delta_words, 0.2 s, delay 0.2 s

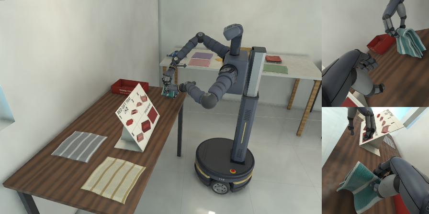R 55 791 1754, -12 97 -19, -53 -22 -82, 7, tips 15 40 122, 22 61 126, 4 62 126, -13 58 123, -27 58 109. L 67 790 1555, -30 91 30, 64 42 -64, 47, tips 15 -16 125, 21 -78 126, 4 -78 126, -13 -78 122, -28 -81 110. Base. Camera 1703, -1 50 87, 100 1 0

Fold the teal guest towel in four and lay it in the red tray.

R left 8 up 25 away 9 tipnear 4 cw 11 tipleft 4 close 7t503521490i499484494m500491496r500497499l500499500 L right 0 close 1t500500500i500500500m500500500r500500500l500500500
